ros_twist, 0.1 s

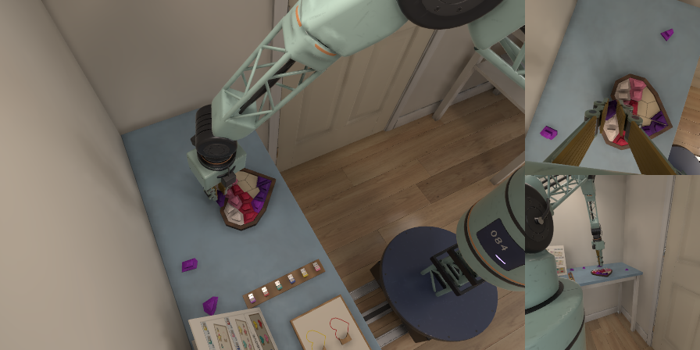R 774 -484 81, 5 -14 -99, -98 -20 -2, 21. Base. Camera 860 -8 986, -22 -45 -87, -90 43 1

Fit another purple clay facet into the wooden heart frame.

twist: {linear: {x: -0.215, y: -0.057, z: -0.014}, angular: {x: 0.00, y: 0.00, z: 0.00}}
gripper: {position: 0.017}
cmd_vel: {linear: {x: 0.000, y: 0.000}, angular: {z: 0.00}}
